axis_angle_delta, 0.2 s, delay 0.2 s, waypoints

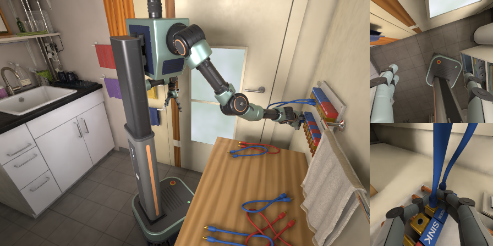R 689 -489 965, 88 2 -47, 43 39 81, 8, tips 0 -11 143, 12 13 146, -12 16 146. L 273 254 893, 0 0 -100, 25 -97 0, 126, tips 0 75 145, 12 -74 147, -12 -74 147. Base. Camera -400 -880 1523, 49 71 -51, 82 -58 -2

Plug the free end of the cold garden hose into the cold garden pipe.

right position: 0.0 -0.2 0.1; rotation: -0.20 0.31 0.93 0.1; gripper: 0.6; thumb: 0.0 -0.7 0.0; index: 0.0 0.5 -0.1; middle: 0.0 0.3 -0.1
left position: 0.0 0.0 0.0; rotation: 0.03 -0.21 0.98 0.6
base: 0.0 0.0 0.0
